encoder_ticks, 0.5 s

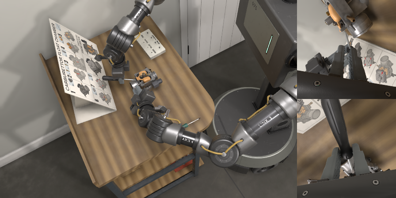R joints 101 1 -125 52 -66 27 -19, 675 -135 877, 6 -1 -100, -28 -96 -1, 22. L joints 61 18 -60 71 -48 16 85, 625 -46 890, 8 -93 -35, 73 30 -61, 10. Torso joints 671. Base. Camera 623 654 1989, -3 -50 -86, -96 26 -12
3201,2061,621,2645,1297,2353,1827,22,2737,2250,1369,2852,1501,2233,3020,10,671,0,0,2048

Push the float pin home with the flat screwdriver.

3204,2079,643,2696,1296,2322,1854,0,2737,2250,1369,2853,1501,2232,3020,10,671,0,0,2048
